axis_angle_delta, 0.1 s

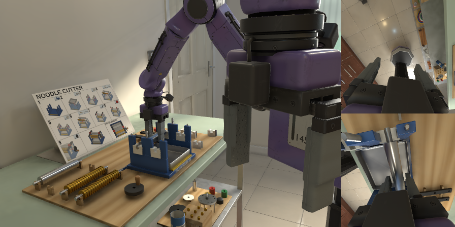R 274 -566 101, 0 0 -100, 53 -85 0, 40. L 461 157 317, 0 0 -100, 0 -100 0, 94. Base. Camera 673 349 456, -44 -86 -26, -89 46 -4

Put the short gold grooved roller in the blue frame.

right position: 1.3 0.2 3.2
left position: 0.0 0.0 0.0
base: 0.0 0.0 0.0
